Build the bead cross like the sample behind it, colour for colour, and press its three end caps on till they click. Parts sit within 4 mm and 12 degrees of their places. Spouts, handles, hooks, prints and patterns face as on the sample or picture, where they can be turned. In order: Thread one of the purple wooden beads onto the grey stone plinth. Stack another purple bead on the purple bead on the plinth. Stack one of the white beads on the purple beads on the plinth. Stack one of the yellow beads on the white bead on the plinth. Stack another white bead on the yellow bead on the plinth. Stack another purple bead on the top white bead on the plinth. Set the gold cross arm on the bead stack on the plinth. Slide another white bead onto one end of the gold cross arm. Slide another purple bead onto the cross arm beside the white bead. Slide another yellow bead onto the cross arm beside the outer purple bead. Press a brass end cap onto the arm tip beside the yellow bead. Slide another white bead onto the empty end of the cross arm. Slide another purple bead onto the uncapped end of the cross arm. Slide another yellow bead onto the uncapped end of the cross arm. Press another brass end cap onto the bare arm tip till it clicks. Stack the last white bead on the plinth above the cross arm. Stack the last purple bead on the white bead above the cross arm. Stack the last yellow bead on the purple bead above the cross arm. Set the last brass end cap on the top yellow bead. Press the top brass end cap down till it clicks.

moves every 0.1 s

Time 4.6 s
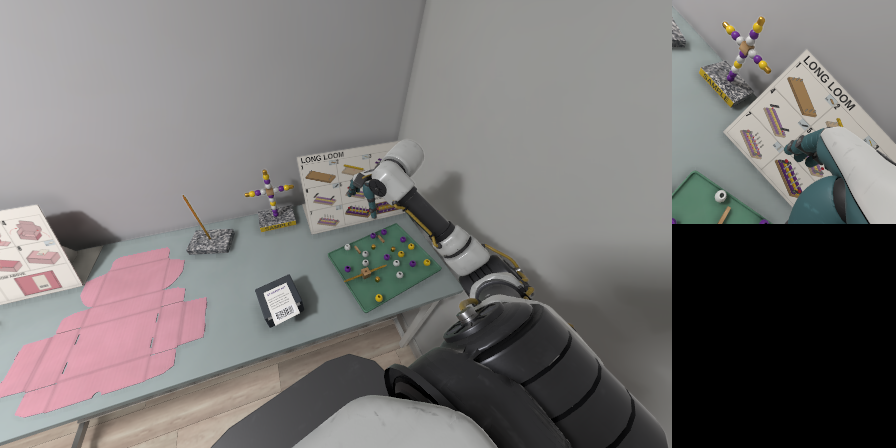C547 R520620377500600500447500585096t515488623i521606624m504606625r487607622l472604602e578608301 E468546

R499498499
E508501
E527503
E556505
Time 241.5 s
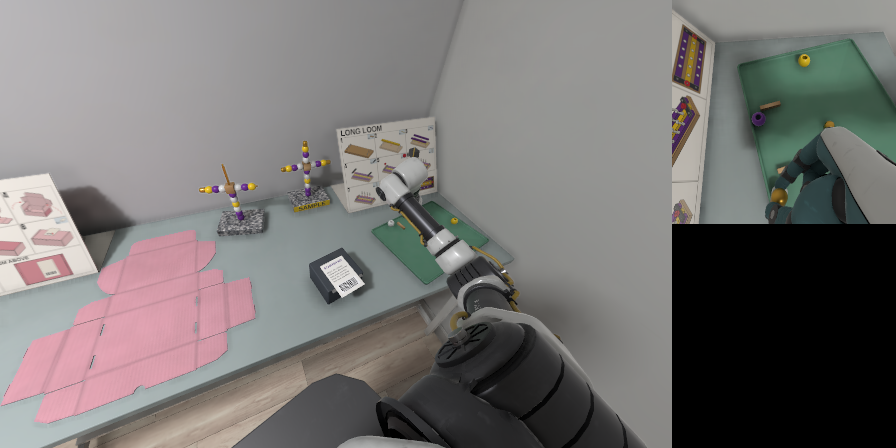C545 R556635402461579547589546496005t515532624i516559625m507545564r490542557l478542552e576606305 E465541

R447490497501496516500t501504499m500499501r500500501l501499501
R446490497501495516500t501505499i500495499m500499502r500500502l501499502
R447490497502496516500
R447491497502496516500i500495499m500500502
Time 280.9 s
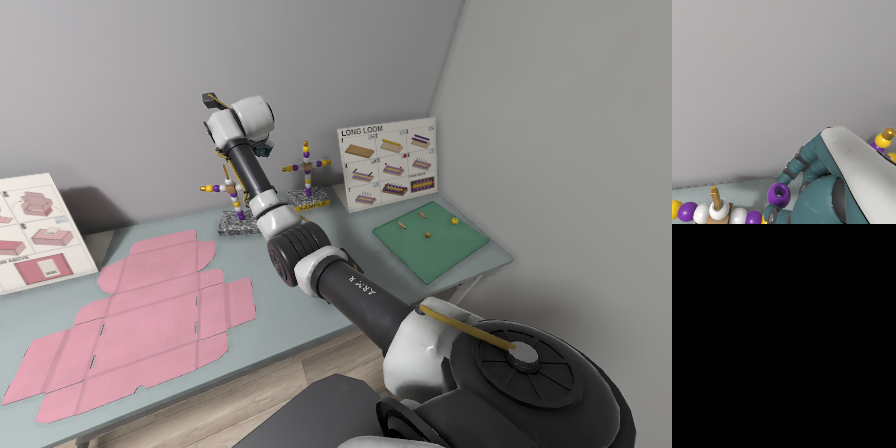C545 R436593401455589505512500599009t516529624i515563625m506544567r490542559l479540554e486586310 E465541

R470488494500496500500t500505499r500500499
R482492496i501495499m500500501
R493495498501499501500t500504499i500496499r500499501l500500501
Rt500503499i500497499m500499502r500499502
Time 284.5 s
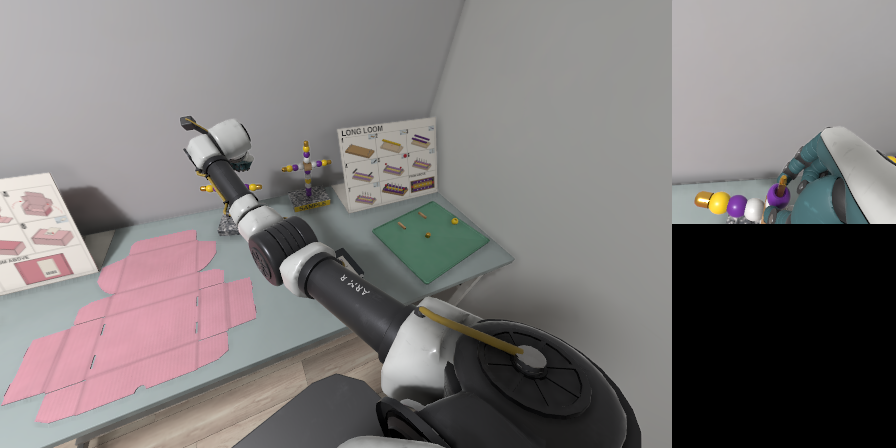C545 R419605400455589503507500600011t515528625i515564626m507543573r490540565l478539558e481582307 E465541

R500498498
hold
hold
Rt500501500i500499500
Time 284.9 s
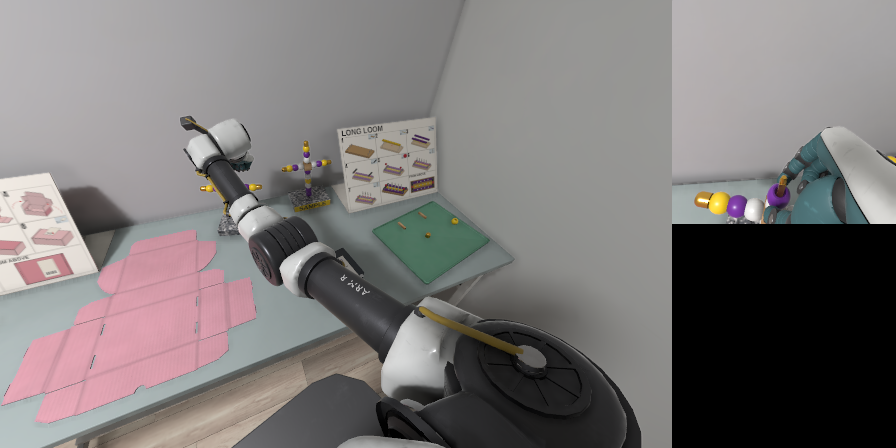C545 R419605400455589503507500600011t515528625i515564626m507543573r490540565l478539558e481582307 E465541

Rt500499500i500501500
Rt500497500i500503500
Rt500495500i500505500
Rt500493500i500508500
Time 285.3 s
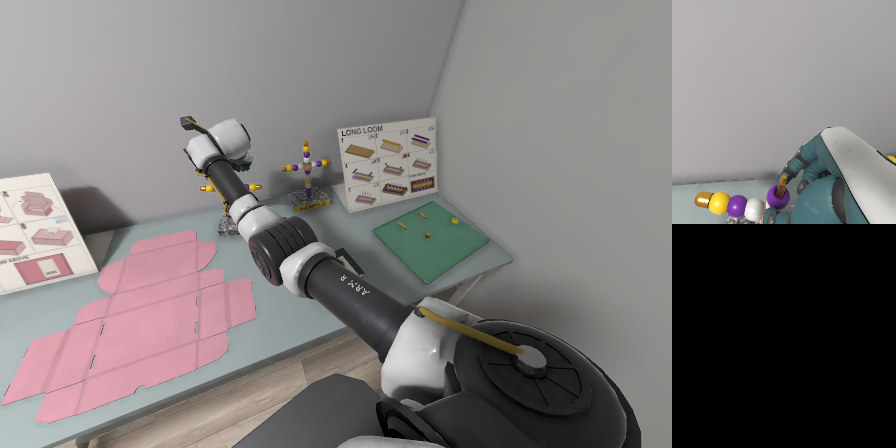C545 R419605400455589503507500600015t515525625i515567626m507543573r490540565l478539558e481582307 E465541

Rm500500501r500500501l500500501
Rt500497500
hold
hold
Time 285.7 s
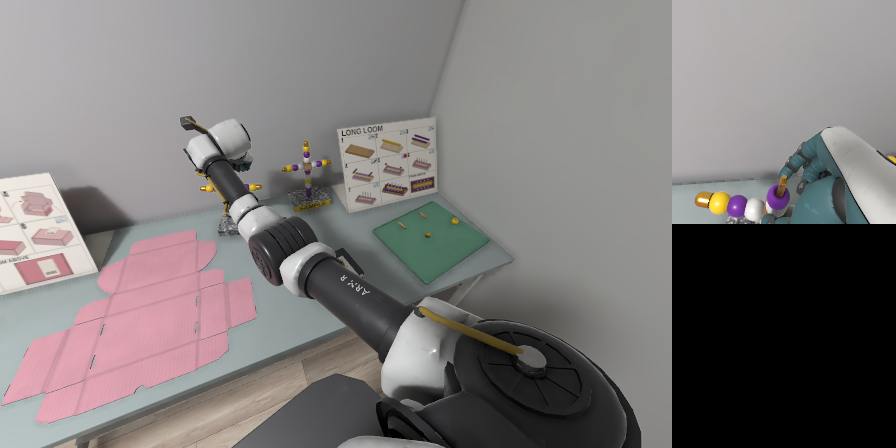C545 R419605400455589503507500600023t515520625i515573626m507543574r490540566l478539559e481582307 E465541

R501498498m500500501
R509495498
R519492497
R532493497500503500500
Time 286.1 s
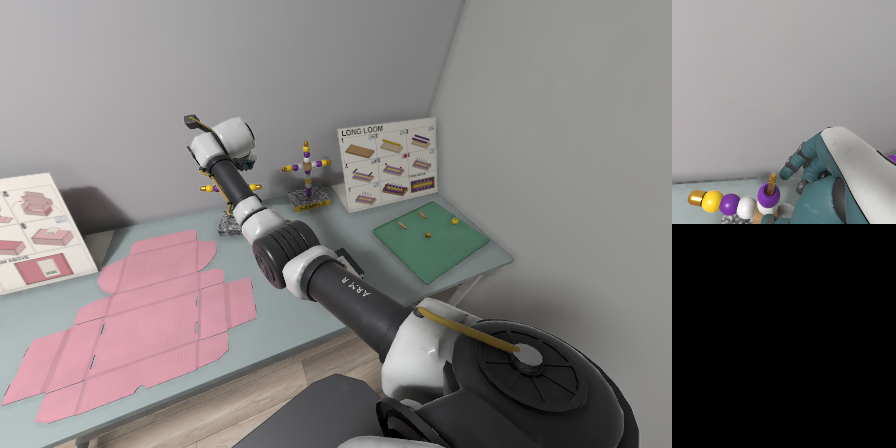C545 R423604400455589504507499600023t515520625i515573626m507543574r490540566l478539559e483586307 E465541

R542496497500506500500
R549500498500509500500
R553503499501512501500
R553506499501513501500
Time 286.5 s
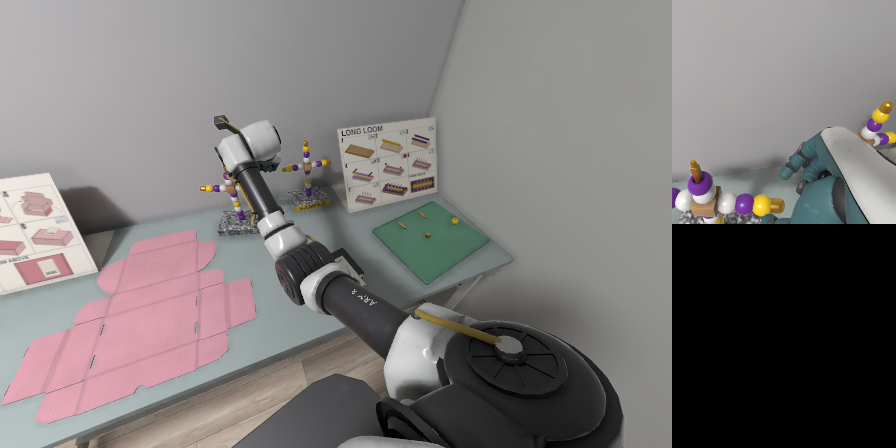C545 R440604400455589509517499598023t515520625i515573626m507543574r490540566l478539559e491600306 E465541

R553507499501512501500
R553506499501512500500
R553507499501513500500
R553507500501513501500
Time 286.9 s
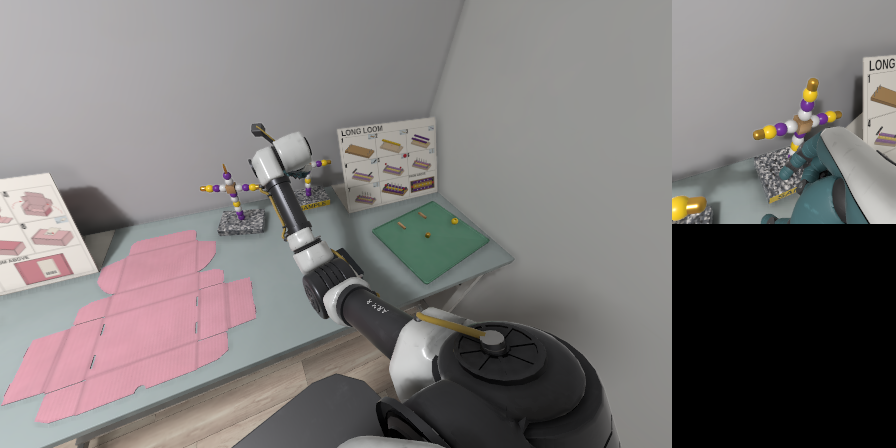C545 R466608401456588520538498592023t515520625i515573626m507543574r490540566l478539559e503611305 E465541

R553508500501513501500
R553507500501513500500
R552508500501513500500
R552508500501513501500
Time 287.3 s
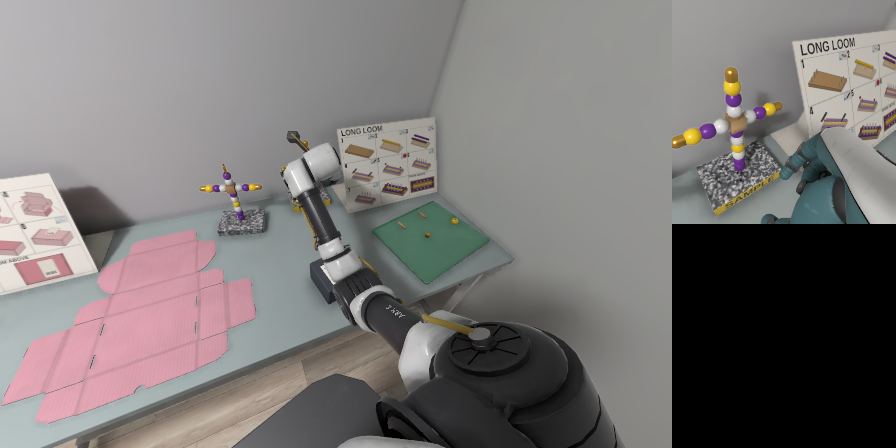C545 R487611402460587529553497585023t515520625i515573626m507543574r490540566l478539559e519618305 E465541

R553509500501513501500
R552508500501512500500
R552509500501513500500
R552509500501513501500
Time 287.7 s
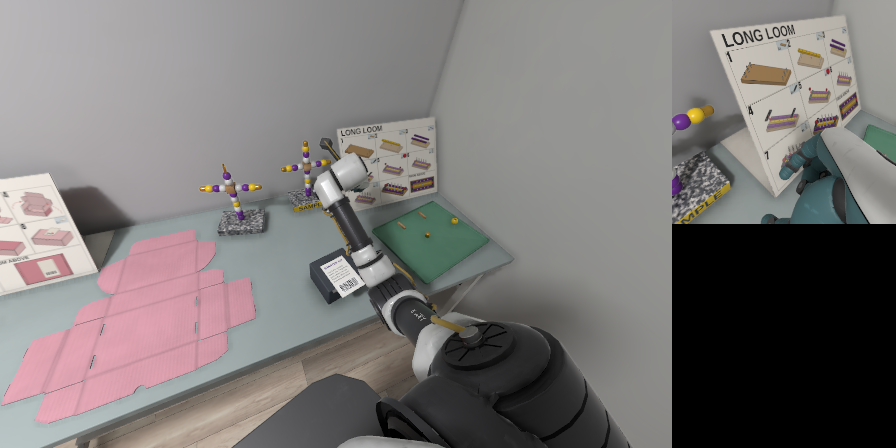C545 R512617403466586538570496571023t515520625i515573626m507543574r490540566l478539559e539621304 E465541

R552509500501513501500
R552509500501513501500
R552510500501513500500
R552510500501513500500
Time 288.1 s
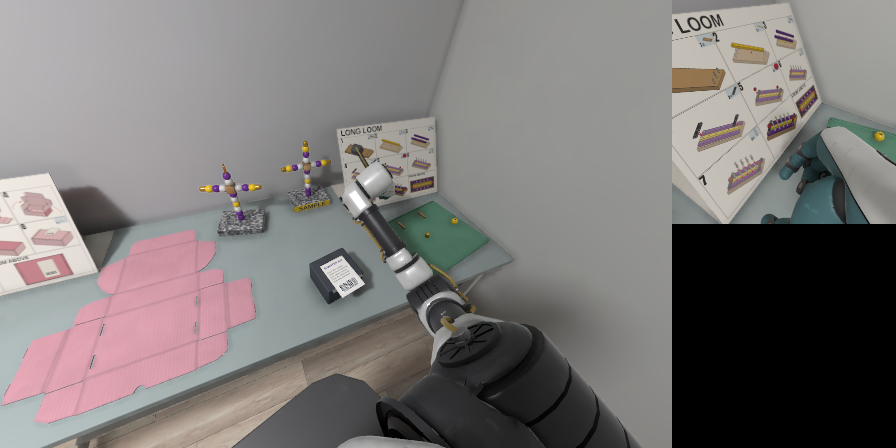C545 R536622404473585546583497556023t515520625i515573626m507543574r490540566l478539559e560618302 E465541

R551510500501513501500
R551510501501513501500
R551511501501512501500
R552512500501513500500
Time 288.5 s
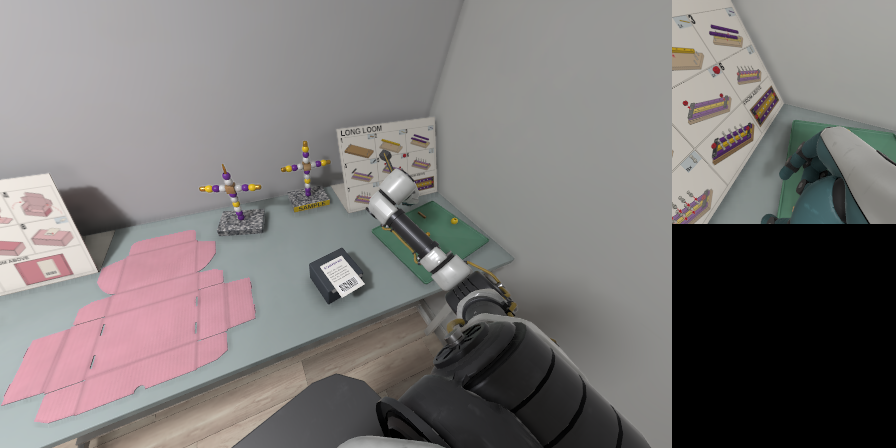C545 R558627405480584551592497539023t515520625i515573626m507543574r490540566l478539559e579610299 E465541

R552512500501513500500
R551512501501513501500
R550512501501513501500
R550513501501513500500
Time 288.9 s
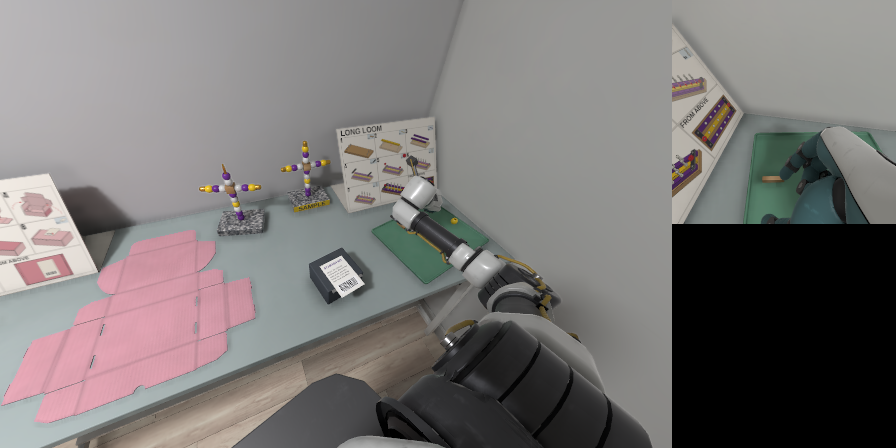C545 R578632406489583555597498523023t515520625i515573626m507543574r490540566l478539559e589600298 E465541

R551514500501513500500
R550515500501513501500
R549516501501513501500
R548517501501513500500
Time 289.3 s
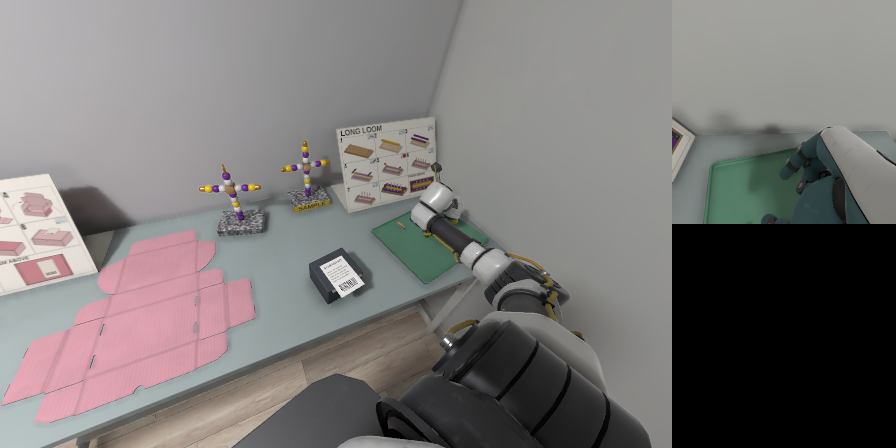C545 R604641407500582558600499501023t515520625i515573626m507543574r490540566l478539559e589599298 E465541

R547518501501512500500
R538520500501510500500
R528522499501508500500
R514522498
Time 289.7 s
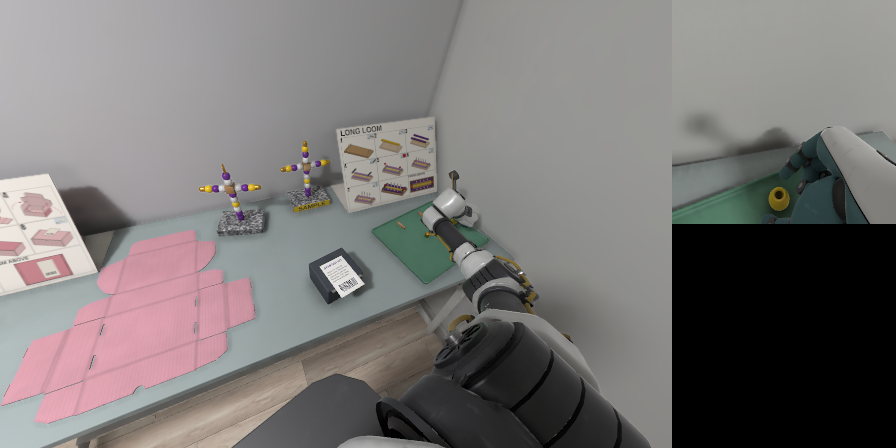C545 R620649408507581558599500487023t515520625i515573626m507543574r490540566l478539559e581603303 E465541

R503520498
R498511498
hold
R499498499500501500500
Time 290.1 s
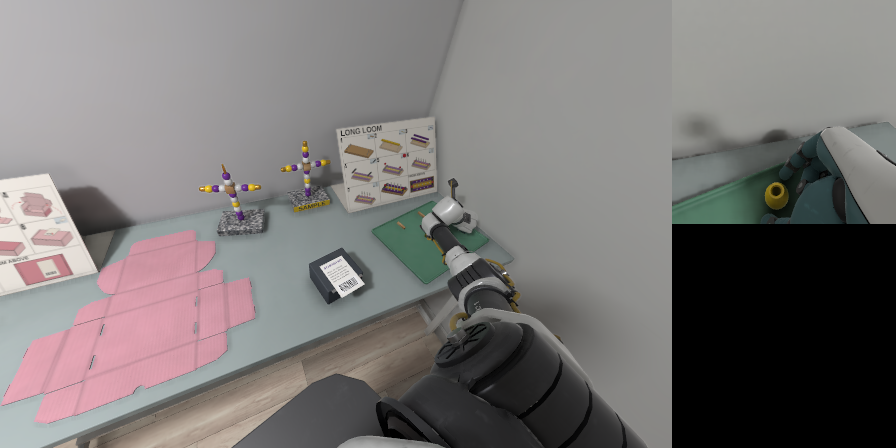C545 R623656408509581558599500485023t515520625i515573626m507543574r490540566l478539559e577606304 E465541

hold
R499498498
hold
Rt500505500i500495500
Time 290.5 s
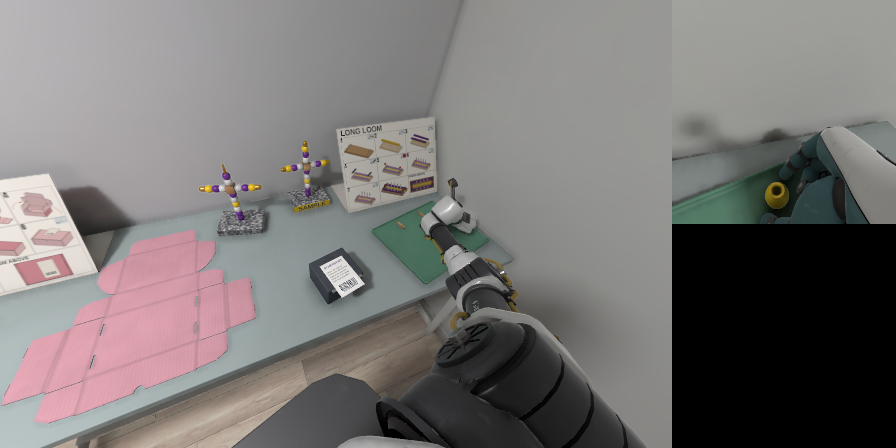C545 R623656408509581558599500484023t515521625i515573626m507543574r490540566l478539559e576606305 E465541

R499497499t500506500i500493500
R499496499
hold
Rt500512497i501488497m500500499r500500499
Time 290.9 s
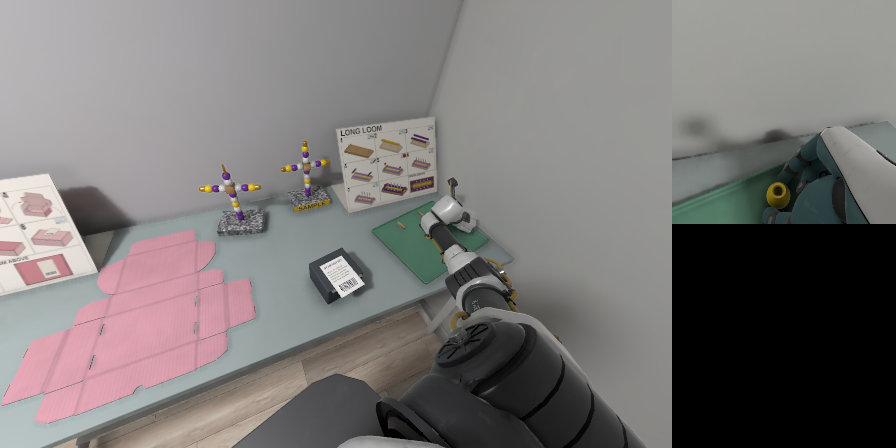C545 R622656408509581558599500484013t516526625i515567626m507543574r490540566l478539559e576606305 E465541

Rt500503500i500497500m500501500r500501500
Rt500507498i501493498m500500499r500500499l501500500
Rt501511497i502488496m500500497r500500497l501500497
Rt501510497i502489496
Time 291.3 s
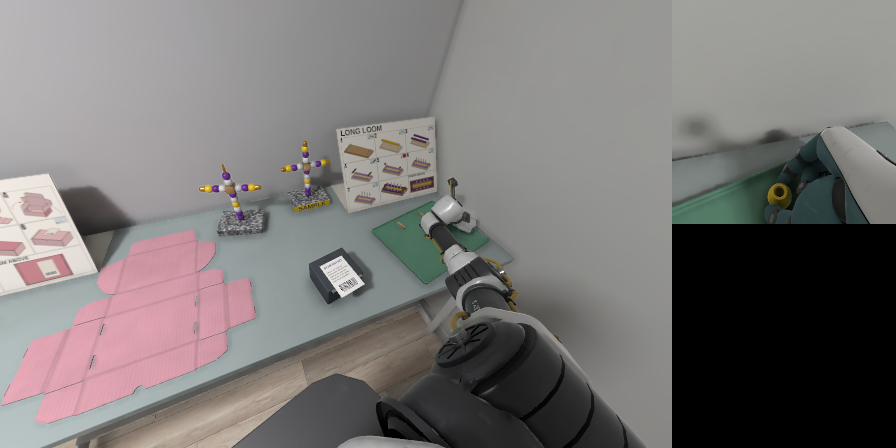C545 R622656408509581558599500484009t515529624i516563625m507543572r490540564l479539558e576606305 E465541

R499488498i501490498m500500497r500500497
R497477497501499500500t501510497i501490497m500500497r500500497l501500498
R485470497501495500500t501512497i501488497m500500497l501501498
R469470496500491500500t501510498i501490497m500500497r500500497l500501498
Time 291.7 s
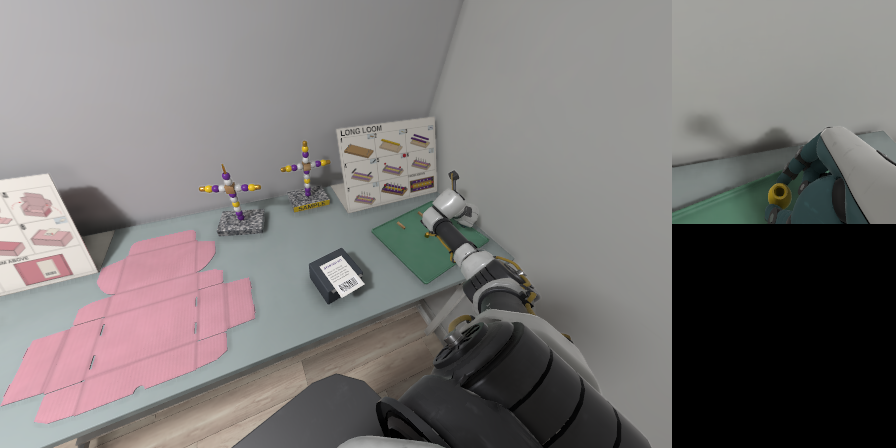C545 R618647408507581559599500489009t515530624i515563625m507543569r490540561l479540555e583603302 E465541

R456471496500488500500t501508498i501492498m500500497r500500497l500500498
R450475497500486500500t501506498i501493498m500500497l500500498
R449477497499485500500t501504499i501495499m500500497r500501498
R448478497499485501500t501503499i501497499m500501499r499502499l500501499
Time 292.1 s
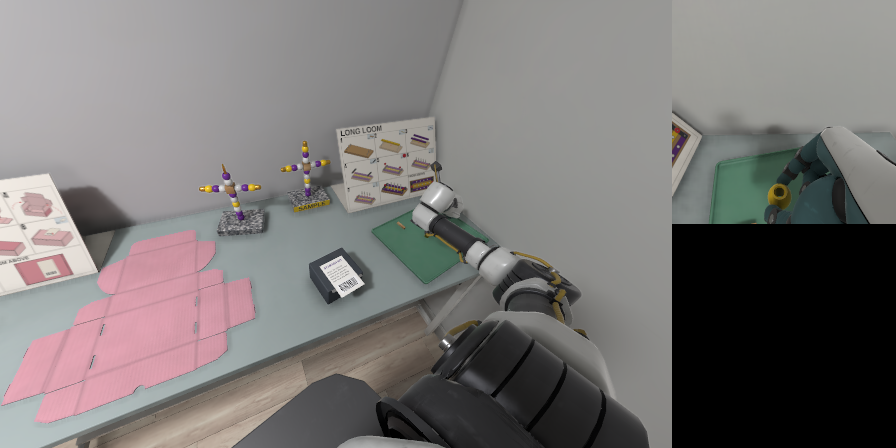C545 R597637407495581559600499509010t515529624i515563625m507544565r491540558l479540553e593596297 E465541

R448479498500485501500t500504499i500496499m500501501r499502500l500500501
R448480498500485500500t500505499i500496499r499501501
R448481498500486500500t501507498i501493498l500500501
R448481498500486501500t501508499i501491498m500500499r500501499l500501499
